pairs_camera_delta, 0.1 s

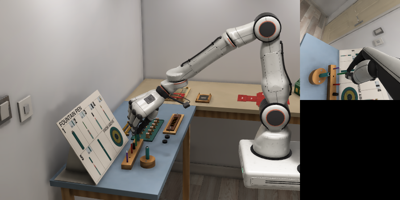R -59 136 1668, -35 76 55, -73 15 -67, 0, tips 21 56 177, 23 79 178, 9 64 89, -14 61 79, -31 59 72. Base. Camera 863, -3 -94 -35

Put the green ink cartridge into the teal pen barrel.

position x=+35 y=-8 z=-16 rotation rx=-0.1 ry=-0.2 rz=-0.9 grip=+1 thumb thumb_x=+2 thumb_y=+11 thumb_z=-3 index index_x=+1 index_y=-9 index_z=-3 middle middle_x=+0 middle_y=+0 middle_z=+0 ring ring_x=-1 ring_y=+0 ring_z=+0 little little_x=+1 little_y=+0 little_z=+0 | base forward=+0 left=+0 turn_left=+0.0
